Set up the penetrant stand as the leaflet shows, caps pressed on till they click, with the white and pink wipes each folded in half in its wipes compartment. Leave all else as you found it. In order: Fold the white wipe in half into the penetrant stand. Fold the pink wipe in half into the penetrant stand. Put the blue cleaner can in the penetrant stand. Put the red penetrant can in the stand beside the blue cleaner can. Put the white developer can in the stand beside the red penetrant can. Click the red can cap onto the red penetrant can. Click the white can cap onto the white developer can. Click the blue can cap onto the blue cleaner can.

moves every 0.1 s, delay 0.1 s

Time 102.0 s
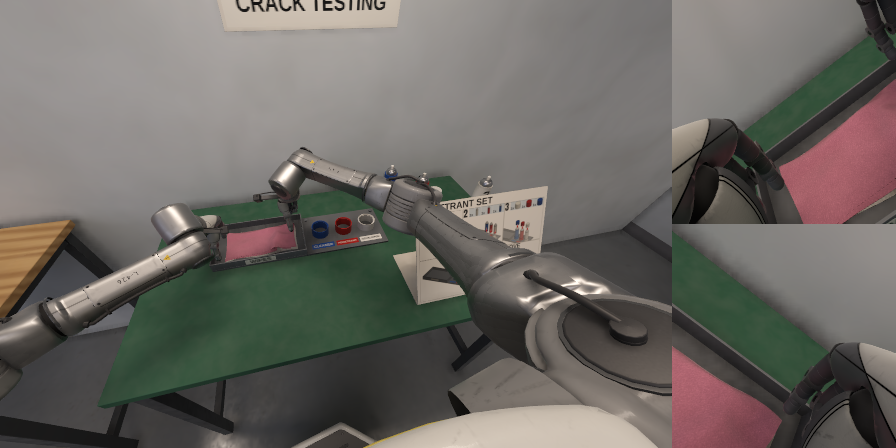C544 R456645406503599487477513596048t511507634i516595636m507547580r489543571e540582348 L409643373500600502520502402048t511493634i516405635m507453580r489457571e372591269 E478544

R506440493506499501500
R505441493506499501500e512478506
R505444493505499501500
R504454494504499501500
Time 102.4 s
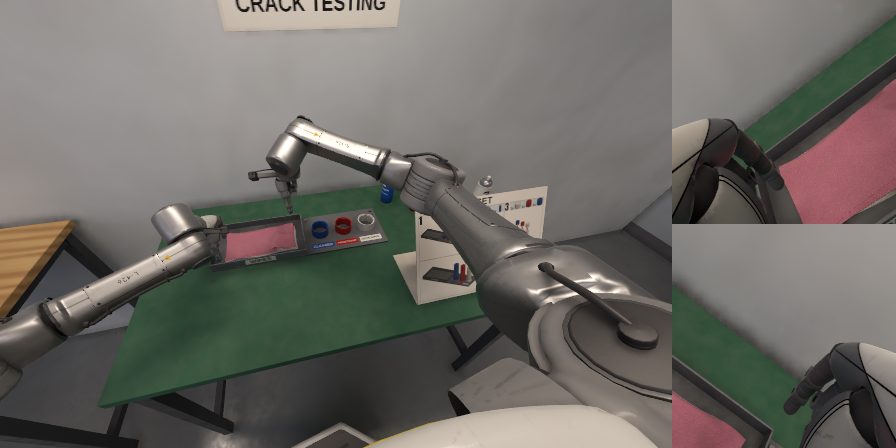C544 R458621404501600497475503597048t511507634i516595636m507547580r489543571e548572352 L409643374500600502520502402048t511493634i516405635m507453580r489457571e372591269 E478544

R503466496503499501500
R502480497
R501491498
hold
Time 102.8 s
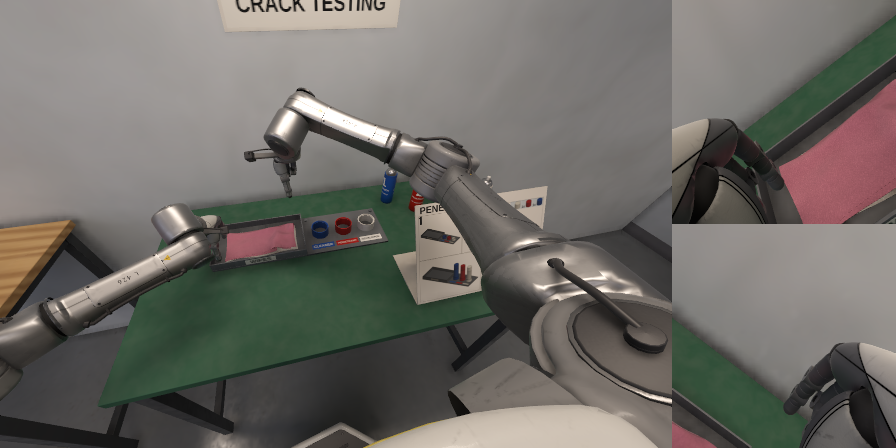C544 R460606403499600502474498597048t511507634i516595636m507547580r489543571e551565354 L409643374500600502520502402048t511493634i516405635m507453580r489457571e372591269 E478544

R500499499
R500499499501500500500
hold
R501499498
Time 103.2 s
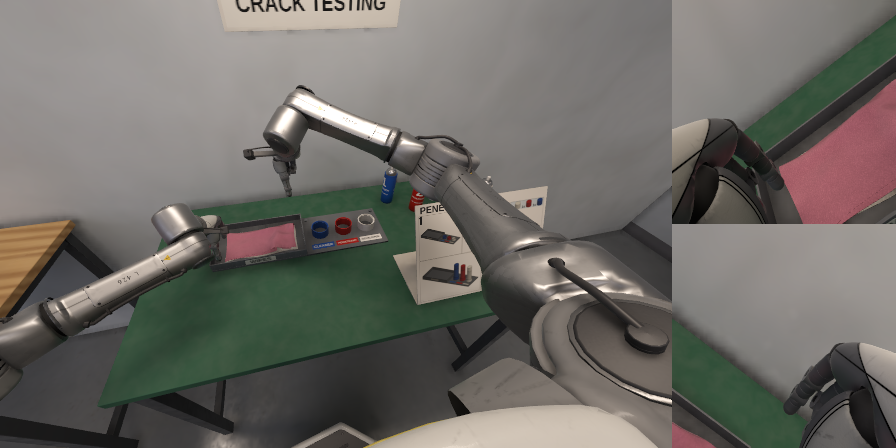C544 R460606403500600502474498597048t511507634i516595636m507547580r489543571e551564353 L409643374500600502520502402048t511493634i516405635m507453580r489457571e372591269 E478544

hold
B501498500
B502493499
B505485497
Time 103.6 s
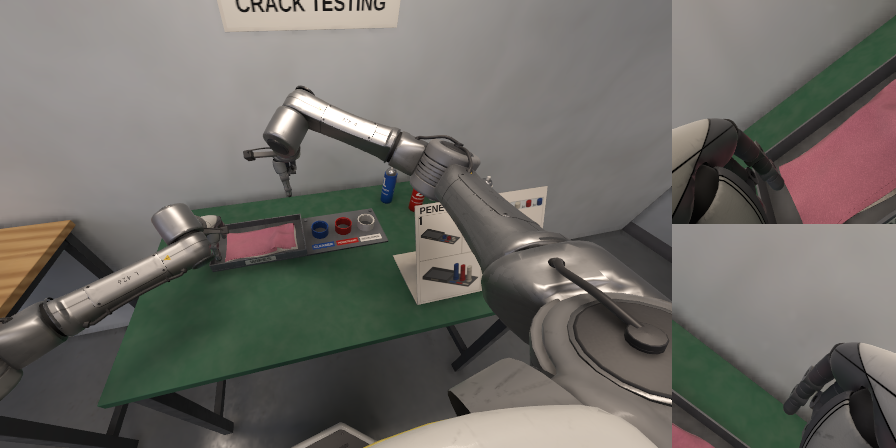C544 R460606403500600502474498597048t511507634i516595636m507547580r489543571e552564354 L409643374500600502520502402048t511493634i516405635m507453580r489457571e372591269 E478544

B508476496
B511467494
B513460493
B515454492
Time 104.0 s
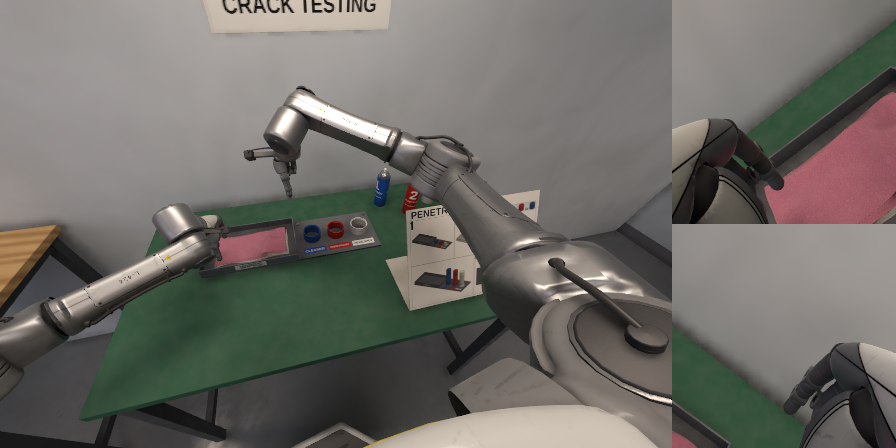C544 R460606403500600503474497597048t511507634i516595636m507547580r489543571e553565354 L410643374500600502520502402048t511493634i516405635m507453580r489457571e373591270 E478544

B516448491
B518442489
B520438489
B521435488
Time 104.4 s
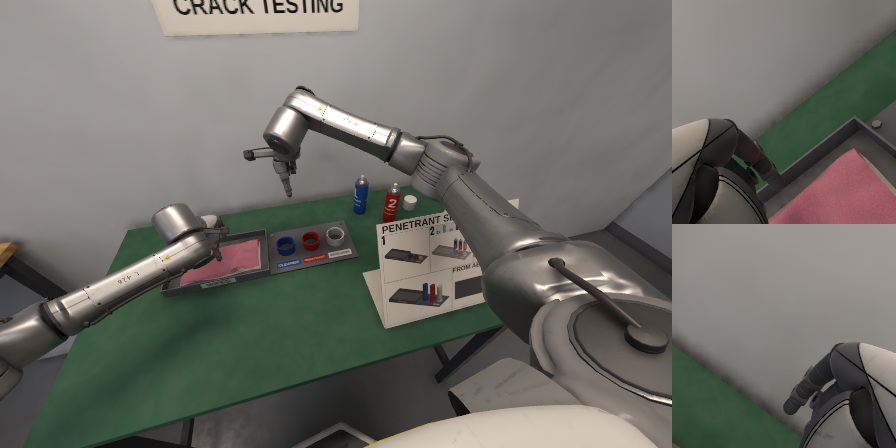C544 R460606403500600502474498597048t511507634i516595636m507547580r489543571e552565354 L410643374500600502520502402048t511493634i516405635m507453580r489457571e373591269 E478544

B521434488
B521433488
B521433488
B521433488
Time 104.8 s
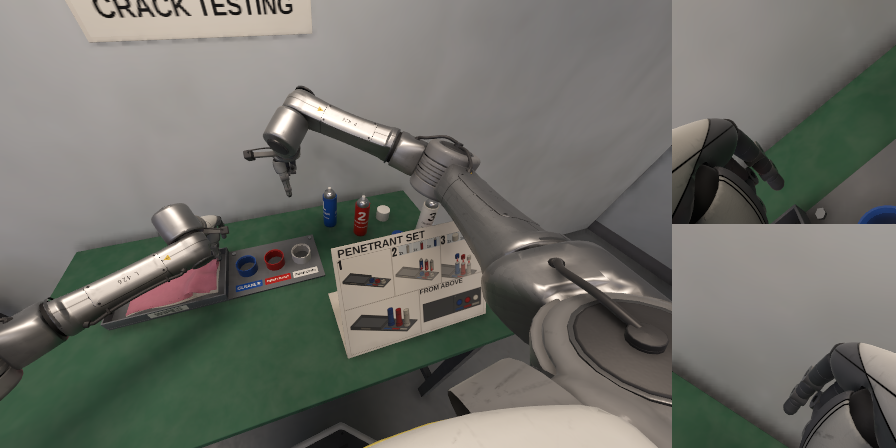C545 R460606403500600502474498597048t511507634i516595636m507547580r489543571e551564353 L409643373500600502520502402048t511493634i516405635m507453580r489457571e372591268 E478544

B520436488
B519440489
B518445490
B516449491
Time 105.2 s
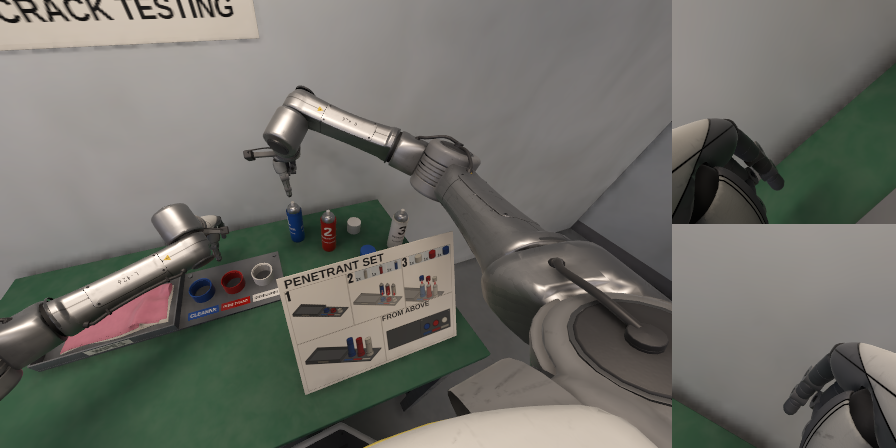C545 R460606403499600502474498597048t511507634i516595636m507547580r489543571e551564353 L409643373500600502520502402048t511493634i516405635m507453580r489457571e371591268 E478544

B514456492
B512463493
B510471494
B507478496
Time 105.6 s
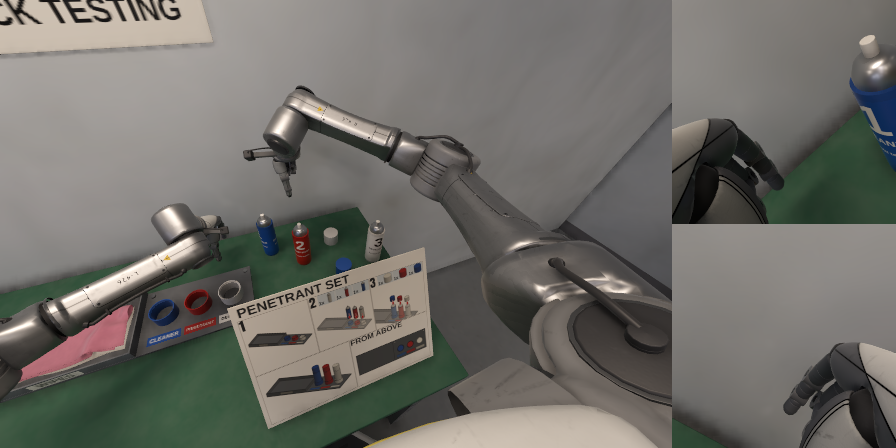C545 R459606402499600502474498597048t511507634i516595636m507547580r489543571e551564353 L409643373500600502520502402048t511493634i516405635m507453580r489457571e371591268 E478544

B504487498
hold
hold
hold
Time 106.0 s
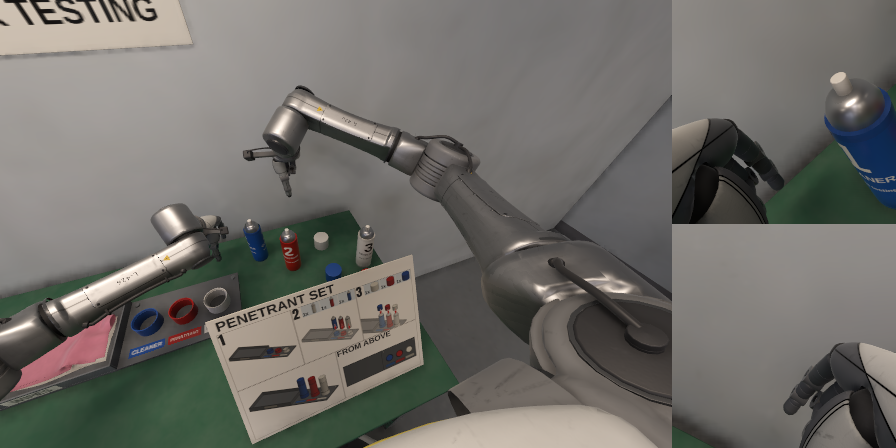C545 R459606402499600502474498597048t511507634i516595636m507547580r489543571e550564353 L409643373500600502520502402048t511493634i516405635m507453580r489457571e371591268 E478544

hold
hold
hold
hold
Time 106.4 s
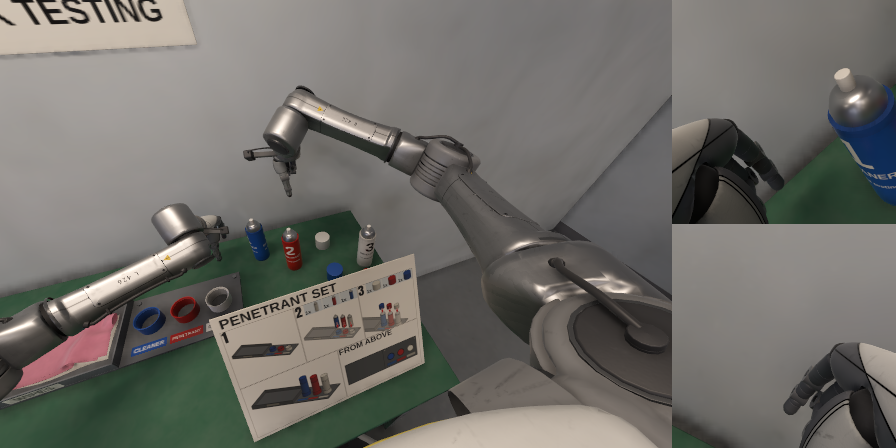C544 R460606403500600502474498597048t511507634i516595636m507547580r489543571e552564354 L409643374500600502520502402048t511493634i516405635m507453580r489457571e372591269 E478544

hold
hold
Lt500501500i500499500m500500501
Lt499505500i502494501m499499514r500501506
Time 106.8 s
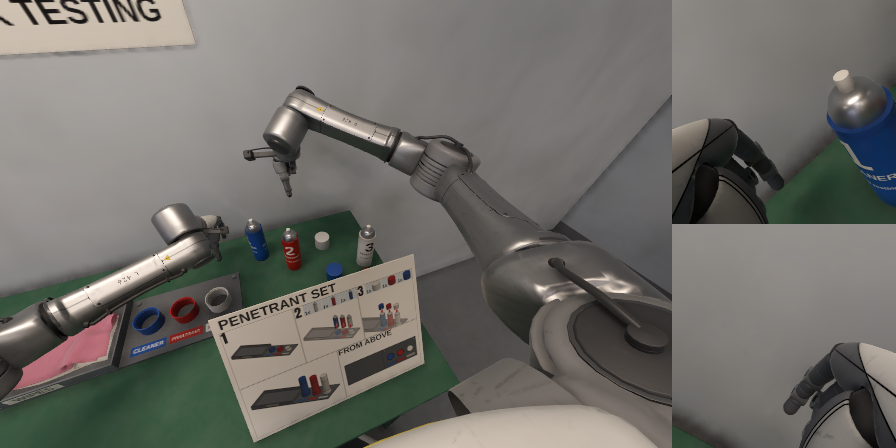C544 R460606403500600502474498597048t511507634i516595636m507547580r489543571e552564354 L409643374500600502520502402048t511493634i516405635m507453580r489457571e372591269 E478544

Lt498511500i505488501m498484538r499496531
Lt498514499i506487500m499451551r498472554
Lt498512499i507492500m500439540r498436552
Li504494499m501450517r498440530
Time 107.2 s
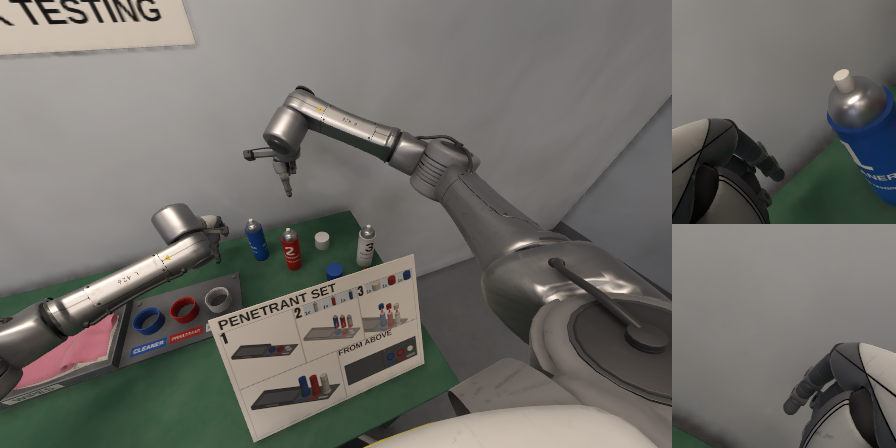C544 R460606403500600502474498597048t511507634i516595636m507547580r489543571e551564353 L409643374500600502520502402071t510503634i521393636m505439618r488454602e372591269 E478544

Lr502457506
Lm501491499r502482498
Lt500498501i500501500m501500500r502495499
R506498496 L502492499t501495501i500505501m500505500r500506500
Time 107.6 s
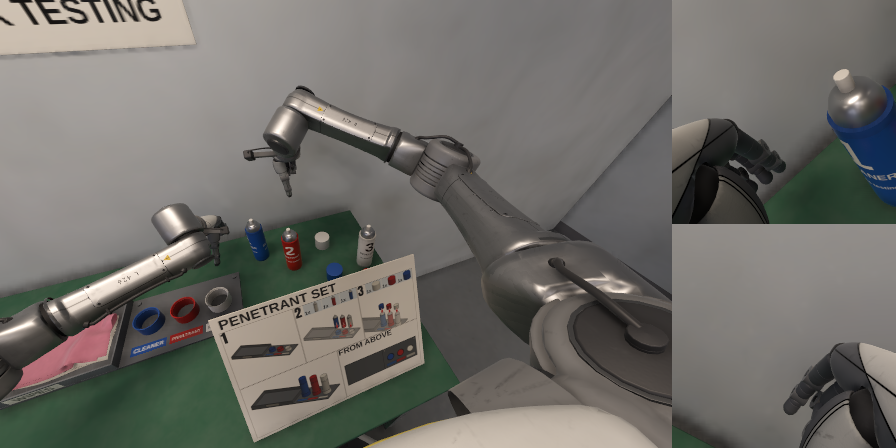C544 R460606403500600502474498597048t511507634i516595636m507547580r489543571e551564353 L409643374500600502520502402104t509510633i525388635m506389635r488390632e372591269 E478544

R516497491 L504480500t501491501i500508501m500509500r500511500
R529495485 L506464501500499500500t502490500i500509500m500511500r500512500
R540493479 L508450501500498500500i500510500m500511500r500504500
R547492475 L514443503500497500500i500509500m500505500r500504500e502471519
